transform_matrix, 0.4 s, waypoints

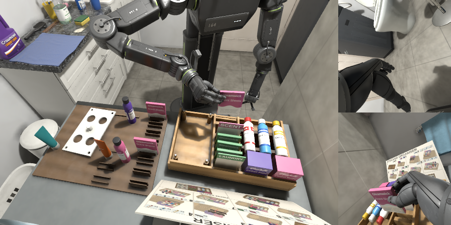R 468 -158 963, 45 82 -35, 89 -42 17, 6, tips 13 30 104, 20 48 105, 5 49 105, -8 34 48, -18 34 44. L 84 319 392, -47 -15 -87, 25 -97 3, 81, tips 13 10 103, 18 -89 104, 3 -90 105, -11 -90 102, -24 -88 86. Base. Camera 853 -417 1428, -62 12 -78, 24 97 -4
right matrix: 0.006 0.894 0.449 0.468 0.386 -0.416 0.823 -0.158 0.922 0.168 -0.348 0.963; gripper: 0.006; thumb: 0.013 0.030 0.104; index: 0.020 0.048 0.105; middle: 0.005 0.049 0.105; ring: -0.008 0.034 0.048; little: -0.018 0.034 0.044
left matrix: 0.848 0.247 -0.469 0.084 0.200 -0.969 -0.147 0.319 -0.490 0.031 -0.871 0.392; gripper: 0.081; thumb: 0.013 0.010 0.103; index: 0.018 -0.089 0.104; middle: 0.003 -0.090 0.105; ring: -0.011 -0.090 0.102; little: -0.024 -0.088 0.086
base: 0.000 0.000 0.000

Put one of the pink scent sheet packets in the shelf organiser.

right matrix: 0.167 0.901 0.400 0.460 0.378 -0.433 0.818 -0.145 0.911 0.014 -0.413 0.920; gripper: 0.000; thumb: 0.014 0.040 0.101; index: 0.019 0.043 0.104; middle: 0.005 0.045 0.103; little: -0.017 0.033 0.044
left matrix: 0.848 0.247 -0.469 0.083 0.201 -0.969 -0.147 0.318 -0.490 0.030 -0.871 0.392
